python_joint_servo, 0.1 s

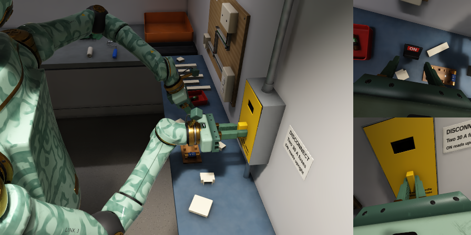R joints 32 -10 -43 84 -47 -70 -94, 609 -7 201, 98 -18 2, -18 -98 0, 15. L joints 97 51 -117 101 75 -52 -112, 558 267 80, 48 -10 -87, -18 -98 1, 66. Torso joints 385. Base. Camera 275 -526 700, 21 76 -61, 96 -26 1
right.servo_j([0.564, -0.168, -0.753, 1.467, -0.817, -1.218, -1.634])
right.gripper.move(0.015)
left.servo_j([1.701, 0.893, -2.036, 1.757, 1.309, -0.909, -1.951])
left.gripper.move(0.066)
torso.move(0.385)
base.move(0.000, 0.000, 0.000)

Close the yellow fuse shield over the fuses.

right.servo_j([0.577, -0.161, -0.746, 1.461, -0.789, -1.196, -1.648])
right.gripper.move(0.000)
left.servo_j([1.700, 0.891, -2.036, 1.751, 1.313, -0.907, -1.956])
